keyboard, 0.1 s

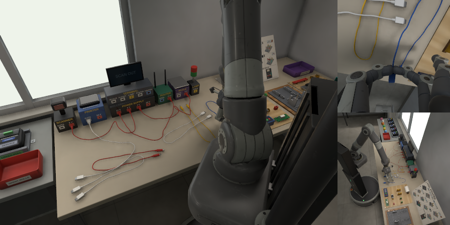R 277 726 847, 10 99 9, 74 -14 65, 0, tips 0 -13 158, 30 104 171, 0 7 160, -30 106 171. Base. Camera 816, -1 63 78, 100 2 0

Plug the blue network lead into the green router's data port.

> a9 r20 w4 q7 index 0 -2 0
